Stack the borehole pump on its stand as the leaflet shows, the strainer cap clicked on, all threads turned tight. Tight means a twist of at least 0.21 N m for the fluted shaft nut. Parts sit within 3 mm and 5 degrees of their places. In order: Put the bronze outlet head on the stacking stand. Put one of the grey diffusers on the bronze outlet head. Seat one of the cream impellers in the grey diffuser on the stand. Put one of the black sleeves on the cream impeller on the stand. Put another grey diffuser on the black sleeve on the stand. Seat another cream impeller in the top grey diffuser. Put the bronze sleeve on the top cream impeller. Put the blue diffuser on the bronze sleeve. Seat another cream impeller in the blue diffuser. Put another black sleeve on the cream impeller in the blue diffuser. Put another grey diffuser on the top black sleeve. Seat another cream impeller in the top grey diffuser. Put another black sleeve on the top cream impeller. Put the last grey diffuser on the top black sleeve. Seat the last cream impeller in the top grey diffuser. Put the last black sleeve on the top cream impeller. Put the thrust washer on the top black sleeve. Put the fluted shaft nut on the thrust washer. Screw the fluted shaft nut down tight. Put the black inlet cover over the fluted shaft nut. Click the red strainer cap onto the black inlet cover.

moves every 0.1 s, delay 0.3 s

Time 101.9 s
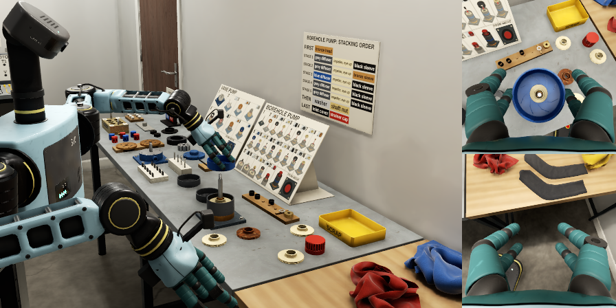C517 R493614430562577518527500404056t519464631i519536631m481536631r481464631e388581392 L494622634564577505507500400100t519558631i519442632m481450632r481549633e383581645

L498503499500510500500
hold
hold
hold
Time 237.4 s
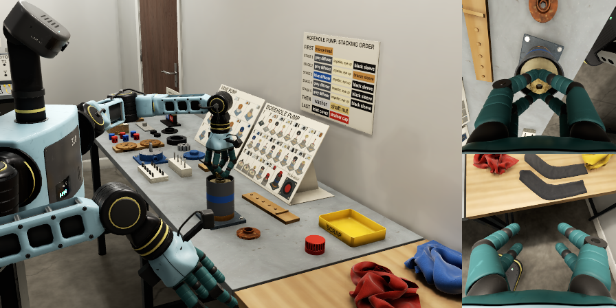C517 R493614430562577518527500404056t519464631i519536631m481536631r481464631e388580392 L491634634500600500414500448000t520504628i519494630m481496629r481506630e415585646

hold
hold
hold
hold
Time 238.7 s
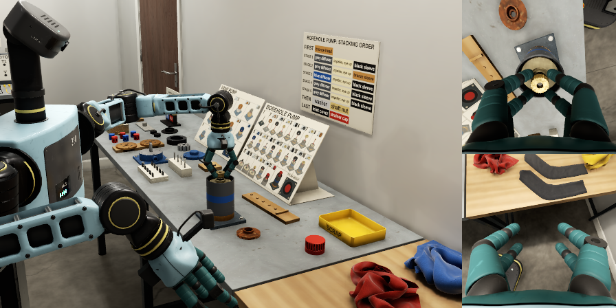C517 R493614430562577518527500404056t519464631i519536631m481536631r481464631e388580392 L491633634500600500404500472031t519525631i519477631m481477631r481523631e415585646

L499500500500428500500i500502500m500502500
L498499500500427500500
L498499500500427500500
L499499500500427500500
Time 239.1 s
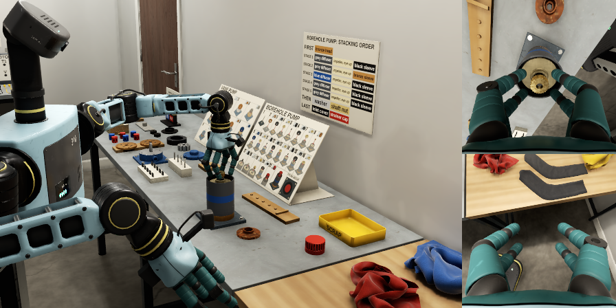C517 R493614430562577518527500404056t519464631i519536631m481536631r481464631e388580392 L491634634500600500451500413036t519526631i519474631m481474631r481526631e415585646

L499500500500427500500
L499500499500427500500
L499499499500427500500
L499499500500427500500
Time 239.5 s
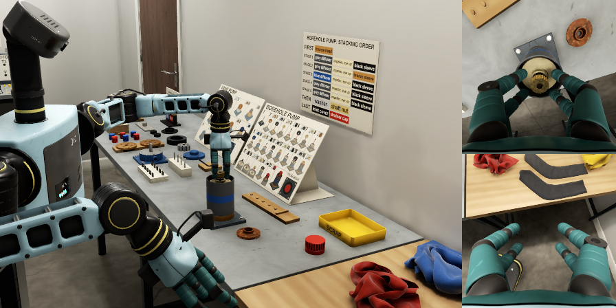C517 R493614430562577518527500404056t519464631i519536631m481536631r481464631e388580392 L491634634500600500528500404034t519526631i519475631m481475631r481525631e415585646

L499499500500427500500
L499500500500427500500
L499500500500427500500
L499499500500427500500
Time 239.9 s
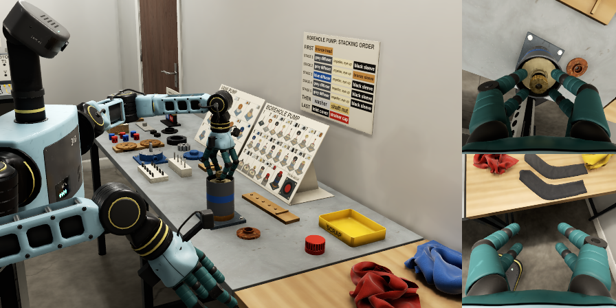C517 R493614430562577518527500404056t519464631i519536631m481536631r481464631e388580392 L491634634500600500588500453034t519526631i519475631m481475631r481525631e415585646

L499499500500427500500
L498499500500428500500
L498500499500428500500
L499500499500427500500
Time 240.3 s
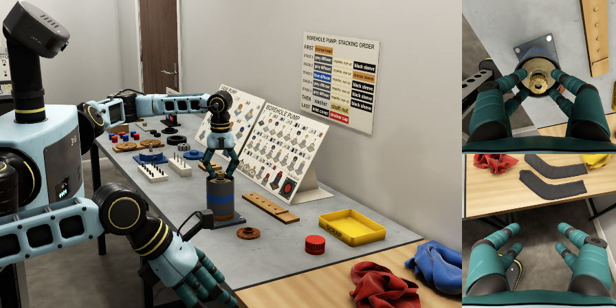C517 R493614430562577518527500404056t519464631i519536631m481536631r481464631e388580392 L491634634500600500592500540034t519526631i519475631m481475631r481525631e415585646

L499499500499427500500
L499499500499427500500
L499499500499427500500
L499500500500427500500
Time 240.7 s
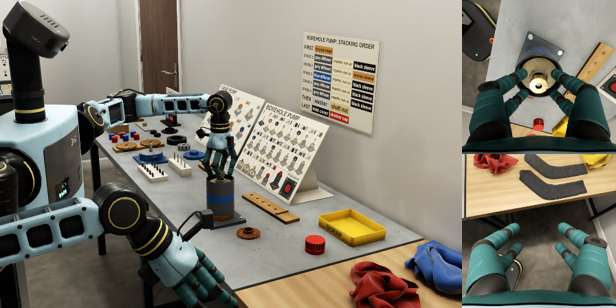C517 R493614430562577518527500404056t519464631i519536631m481536631r481464631e388580392 L491634634500600500545500589034t519526631i519475631m481475631r481525631e415585646

L499500500500427500500
L499500500500427500500
L498499499499431500500
L496499496499449500500
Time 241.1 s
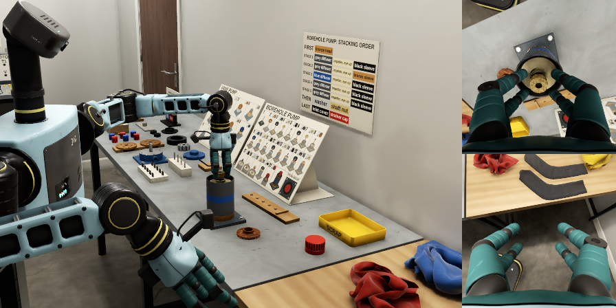C517 R493614430562577518527500404056t519464631i519536631m481536631r481464631e388580392 L491634634500600500467500594034t519526631i519475631m481475631r481525631e415585646

L493500492
L492501489
L491501488
L493500491
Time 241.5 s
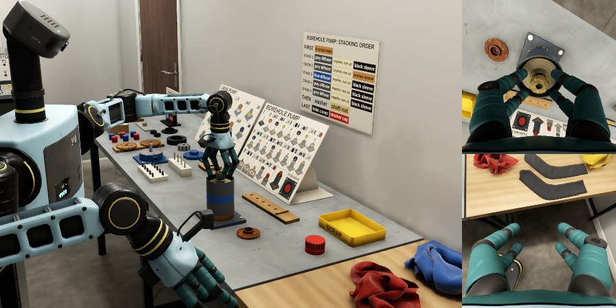C517 R493614430562577518527500404056t519464631i519536631m481536631r481464631e388580392 L490634633500600500419500558034t519526631i519475631m481475631r481525631e415585646

hold
hold
hold
hold
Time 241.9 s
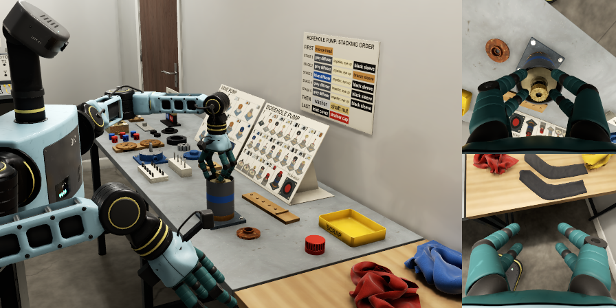C517 R493614430562577518527500404056t519464631i519536631m481536631r481464631e388580392 L488634630500600500417500555034t519526631i519475631m481475631r481525631e413582646

Lt500495500i500504500m500504500r500496500
hold
Lt500495500i500504500m500504500r500496500
L499500500500501500500t500499500i500501500m500501500r500499500
L498500501500508500500t500493498i500510497m500510497r500489497
L497500502500515500500t500485494i500524490m500524490r500475490
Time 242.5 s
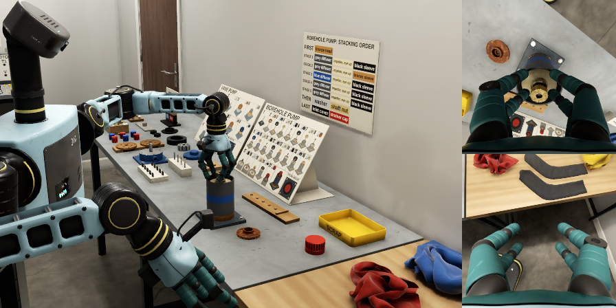C517 R493614430562577518527500404056t519464631i519536631m481536631r481464631e388580392 L488634630500600500417500556027t519521631i519478631m481478631r481522631e413582646

L496499502500521500500t500477489i500534482m500536481r500464481
L496499503500524500500t500484492i500525486m500533483r500467483
L496499503500525500500t500511505i500485507m500501501r500499501
L496499503501525500500t500512505i500483507
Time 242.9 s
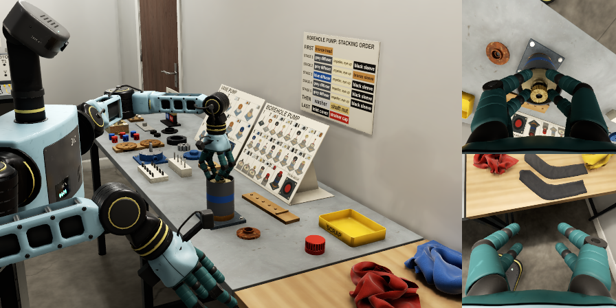C517 R493614430562577518527500404056t519464631i519536631m481536631r481464631e388580392 L488634630500600499422500563002t519511627i519492626m481480630r481520630e413581646

L497499503501525500500r500498501
L497500503500525500500
L497500504500525500500i500497501m500503500
L497500504500525500500t500500501m500504499r500495499
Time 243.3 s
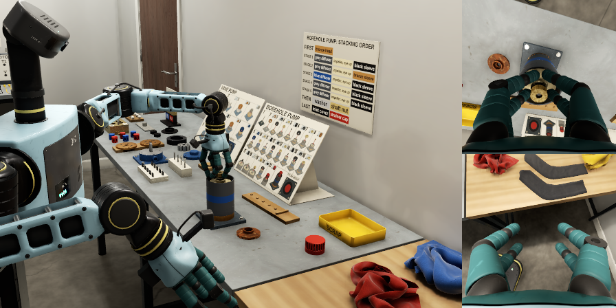C517 R493614430562577518527500404056t519464631i519536631m481536631r481464631e388580392 L487634631500600500442500582014t519517630i519486629m481479632r481521632e412580646

L498499504500525500500t500499500
L498499504500525500500m500505499
L498500504500525500500r500494498
L498500504500525500500m500506499
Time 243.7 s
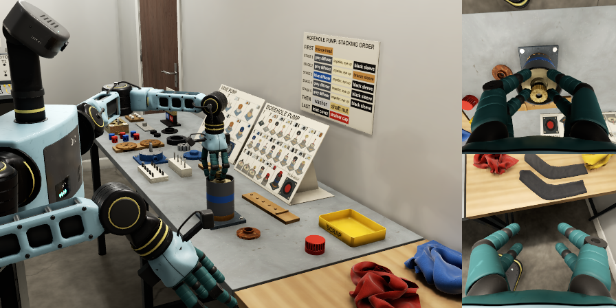C517 R493614430562577518527500404056t519464631i519536631m481536631r481464631e388580392 L486634632500600500467500594022t519519631i519481631m481479632r481521632e411579646

L499500504500525499500r500494498
L499499504500525499500m500507498r500494498
L499499504500525500500r500493498
L500499504500525500500
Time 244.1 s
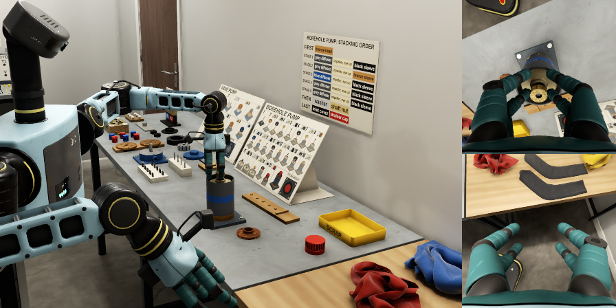C517 R493614430562577518527500404056t519464631i519536631m481536631r481464631e388580392 L486634633500600500494500600021t519518631i519481631m481479632r481521632e411578646

L500500504500525500500m500507497
L500499504500525500500m500508497r500492497
L500499504500525500500
L501499503500525500500r500492497
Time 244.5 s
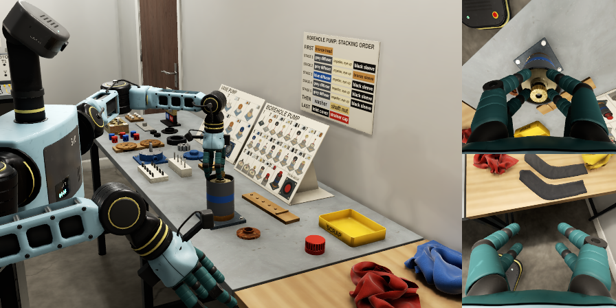C517 R493614430562577518527500404056t519464631i519536631m481536631r481464631e388580392 L486634635500600499525501597021t519518631i519481631m481479632r481521632e410578646

L501499503500525499500m500509497r500492497
L501499503500525499500m500510497r500491497
L501499503501525499500
L502499503501525500500m500510497
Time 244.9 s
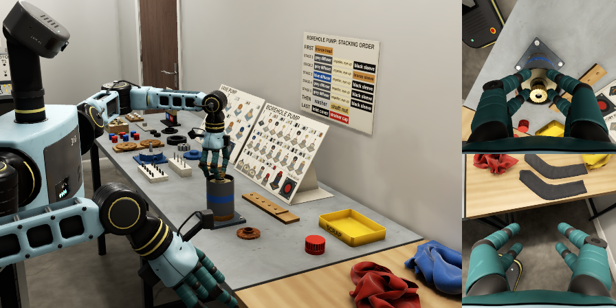C517 R493614430562577518527500404056t519464631i519536631m481536631r481464631e388580392 L487634636499600499547501588021t519518631i519481631m481479631r481520631e411579646

L502499503501525500500
L502499503500525500500m500511497r500490497
L502499502500525499500
L502499502500525499500m500512497
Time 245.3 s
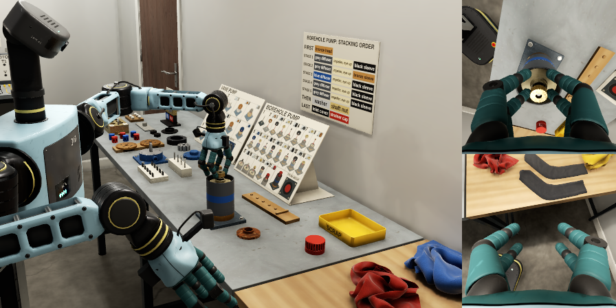C517 R493614430562577518527500404056t519464631i519536631m481536631r481464631e388580392 L487634637500600500570500572021t519518631i519481631m481479631r481520631e412580646

L503499502500525499500r500489497
L503499502500525500500
L503499501500525500500m500512496
L503499501500525500500m500513496
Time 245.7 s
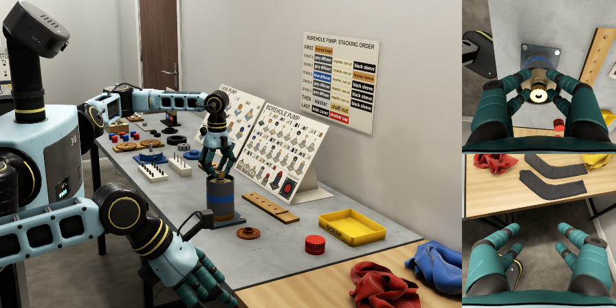C517 R493614430562577518527500404056t519464631i519536631m481536631r481464631e388580392 L488634638500600500587500550021t519518631i519481631m481480631r481520631e412581646

L503499501500525500500r500489496
L503499501500525499500m500514496r500488496
L503499500500525499500
L503499500500525499500m500514495
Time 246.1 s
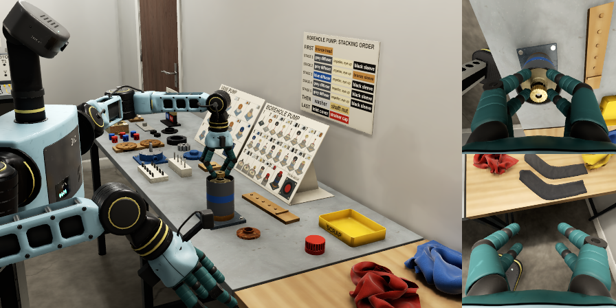C517 R493614430562577518527500404056t519464631i519536631m481536631r481464631e388580392 L490634638500600500597501524021t519518631i519481631m481479632r481520631e414584646

L503499500500525500500m500515495
L503499499500525500500
L503499499500525500500r500487496
L503499499500525500500e505503499
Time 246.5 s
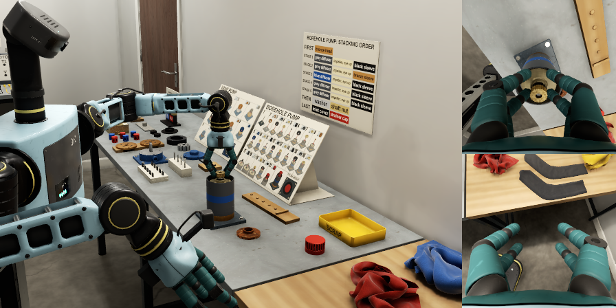C517 R493614430562577518527500404056t519464631i519536631m481536631r481464631e388580392 L491634638500600500600500496021t519518631i519481631m481480632r481520631e415585646

L503499499500525499500m500515494
L503499498500524499500m500516494
L502499499500517499500r500486495
L501499499500510500500
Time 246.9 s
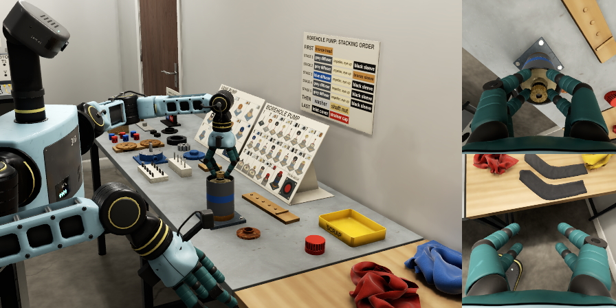C517 R493614430562577518527500404056t519464631i519536631m481536631r481464631e388580392 L492634638499600500595500469021t519518631i519481631m481480632r481520631e417587645

Lm500516494
hold
Lm500517494r500485495
hold
